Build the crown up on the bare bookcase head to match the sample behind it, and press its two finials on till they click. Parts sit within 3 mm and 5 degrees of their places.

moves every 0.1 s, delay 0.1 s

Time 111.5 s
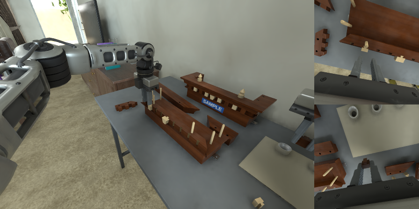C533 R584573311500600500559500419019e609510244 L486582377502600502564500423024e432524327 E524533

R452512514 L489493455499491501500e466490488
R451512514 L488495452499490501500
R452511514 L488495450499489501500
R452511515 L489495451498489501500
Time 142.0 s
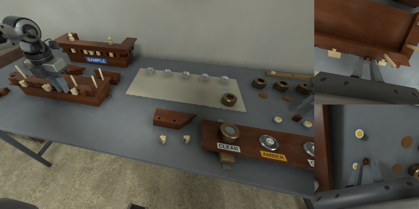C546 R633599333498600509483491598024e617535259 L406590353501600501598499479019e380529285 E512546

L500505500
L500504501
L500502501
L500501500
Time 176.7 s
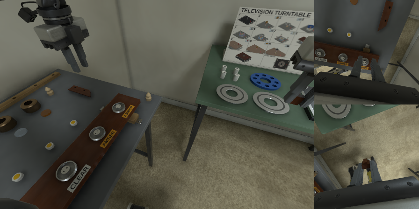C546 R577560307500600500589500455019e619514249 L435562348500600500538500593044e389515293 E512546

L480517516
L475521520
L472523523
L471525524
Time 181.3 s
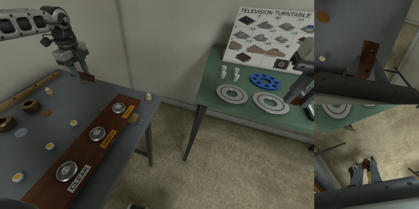C546 R577560307500600500589500455019e619514249 L422583372500600500538500593035e398523303 E512546

L534461491e509480502
L533462492
L529466493
L525472493
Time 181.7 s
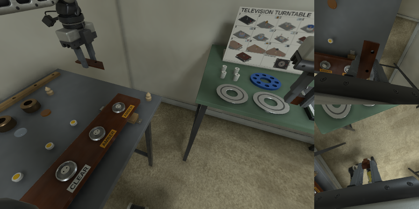C546 R577560307500600500589500455019e619514249 L436566368500600500538500593035e402515304 E512546

L518480495
L511488497
L505495499
hold
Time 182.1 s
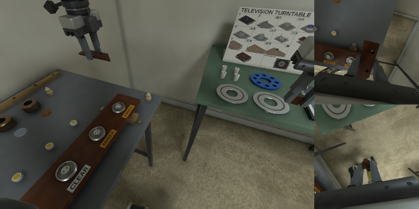C546 R577560307500600500589500455019e619514249 L442560366500600500538500593035e404512305 E512546

hold
hold
B496500495
B487500481
B477501464
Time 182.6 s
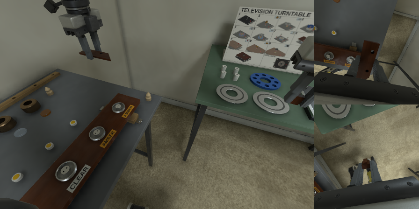C546 R577560307500600499589500455019e619514246 L442561366500600500538500593035e405512304 E512546

R501499497 L501498499 B470501453
L501499500 B470501453
B477501464
B488501482
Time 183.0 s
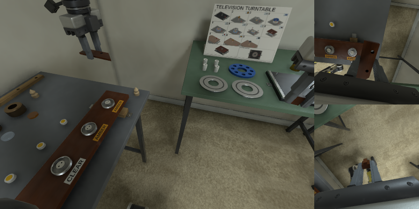C546 R577560307500600500589500455019e619514247 L442560367500600500538500593035e405512305 E512546

R499501503 L498501501
hold
hold
hold
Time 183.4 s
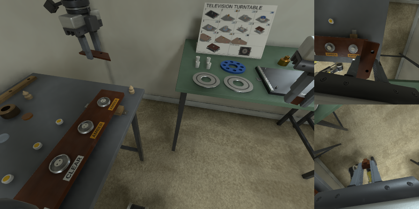C546 R577560307500600500589500455019e619514249 L442560366500600500538500593035e404512305 E512546

hold
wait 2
B497500500
B492500500
B486500500
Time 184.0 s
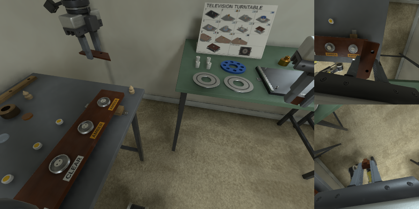C546 R577560307500600500589500455019e619514248 L442560366500600500538500593035e404512304 E512546

B481500500
B477500500
B473500500
B468500500
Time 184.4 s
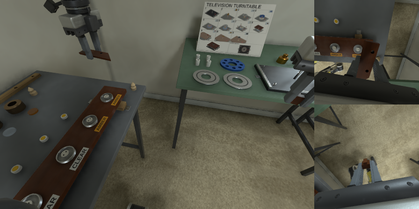C546 R577560307500600500589500455019e619514247 L442560366500600500538500593035e404512303 E512546

B464500500
B460500500
B456500500
B452500500
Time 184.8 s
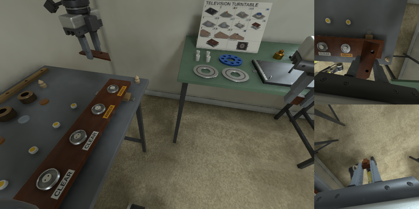C546 R577560307500600500589500455019e618514246 L442560366500600500538500593035e404512302 E512546

B448500500
B445500500
B442500500
B439500500
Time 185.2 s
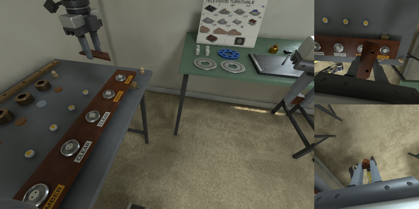C546 R577560307500600500589500455019e618514246 L442560366500600500538500593035e404512302 E512546

B437500500
B435500500
B432500500
B430500500
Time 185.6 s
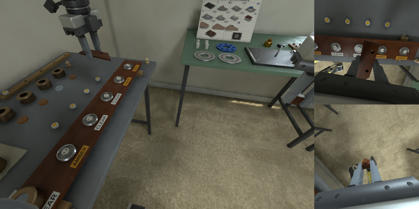C546 R577560307500600500589500455019e618514245 L442560366500600500538500593035e403512301 E512546

B429500500
B428500500
B427500500
B427500500
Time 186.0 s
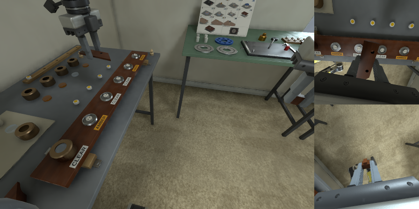C546 R577560307500600500589500455019e618514245 L442560366500600500538500593035e403512301 E512546

B426500500
B426500500
B427500500
B428500500
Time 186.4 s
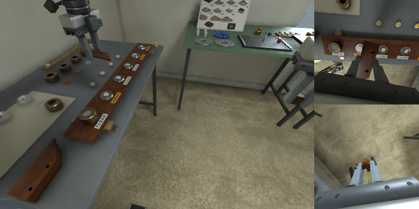C546 R577560307500600500589500455019e618514245 L442560366500600500538500593035e403512301 E512546

B429500500
B430500500
B432500500
B434500501
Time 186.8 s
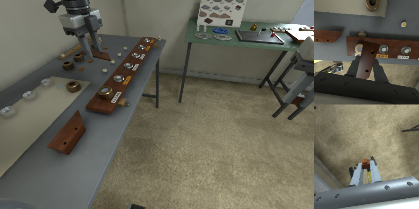C546 R577560307500600500589500455019e618514245 L442560366500600500538500593035e403512301 E512546

B436500501
B439500500
B442500499
B445500500
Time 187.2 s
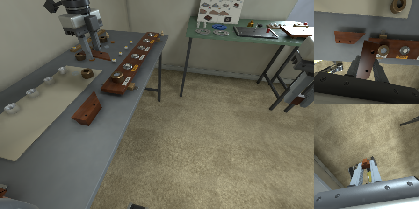C546 R577560307500600500589500455019e618514246 L442560366500600500538500593035e404512302 E512546

B448500500
B451500500
B455500500
B460500500
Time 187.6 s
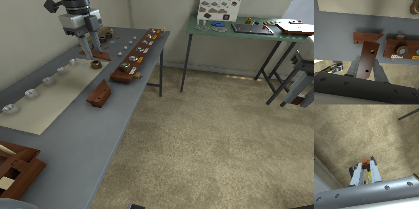C546 R577560307500600500589500455019e618514247 L442560366500600500538500593035e404512303 E512546

B464500500
B468500500
B472500500
B476500500
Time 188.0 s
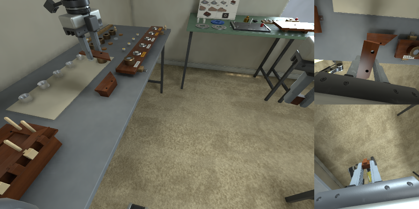C546 R577560307500600500589500455019e619514248 L442560366500600500538500593035e404512304 E512546

B481500500
B486500500
B491500500
hold
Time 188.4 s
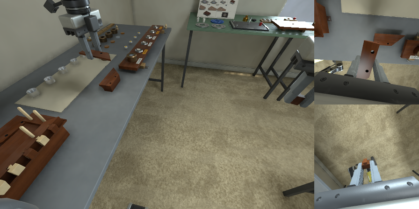C546 R577560307500600500589500455019e619514249 L442560366500600500538500593035e404512305 E512546

hold
hold
hold
hold
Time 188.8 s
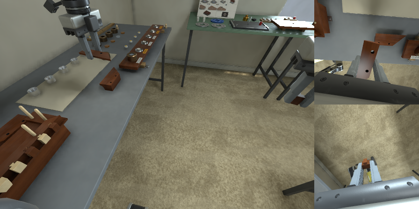C546 R577560307500600500589500455019e619514249 L442560366500600500538500593035e404512305 E512546

hold
B500500504
B500500510
B500500516
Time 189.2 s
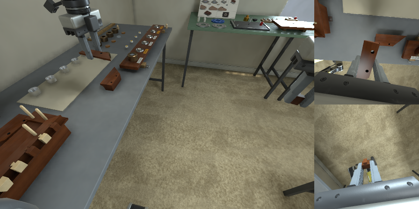C546 R577560307500600500589500455019e619514249 L442560366500600500538500593035e404512305 E512546

B500500521
L499500500 B500500527
B500500533
R499500501 B500500539
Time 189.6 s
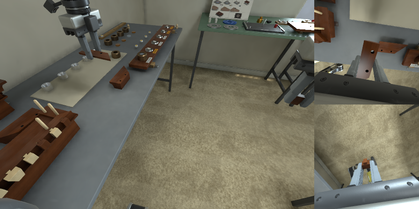C546 R577560307500600500589500455019e619514249 L441560366500600500538500593035e404512305 E512546

B500500544
B500500548
L499500499 B500500553
B500500558
